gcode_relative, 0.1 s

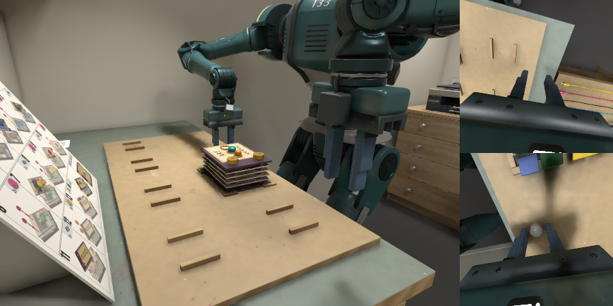R 313 -105 829, 1 0 -100, 100 0 1, 36. L 366 400 942, 0 0 -100, 1 100 0, 34. Base. Camera 664 649 1097, -42 -85 -32, -90 45 -1

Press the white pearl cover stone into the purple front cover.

T1 G91 G1 X0.2 Y0.0 Z-0.4 A0.0 B0.0 C0.0 S11.7
